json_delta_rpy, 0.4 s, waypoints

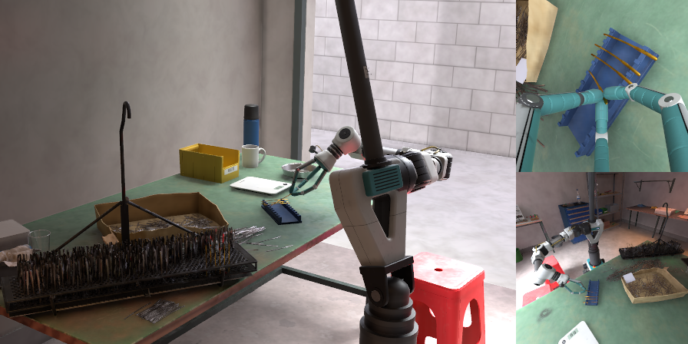R 697 -302 77, 32 67 -67, -29 -60 -74, 2, tips 0 -5 199, 8 4 199, -7 3 199. Base. Camera -1056 1460 843, 71 -65 -27, -67 -74 1

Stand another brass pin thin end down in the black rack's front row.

{"arm": {"position": {"x": -50.2, "y": 59.0, "z": 60.5}, "rotation": {"roll": -19.5, "pitch": -9.0, "yaw": 15.2}, "grip": 0.00, "thumb": {"thumb_x": 0.0, "thumb_y": 0.6, "thumb_z": -0.2}, "index": {"index_x": -2.9, "index_y": -0.9, "index_z": -0.9}, "middle": {"middle_x": 3.0, "middle_y": -0.8, "middle_z": -1.0}}}
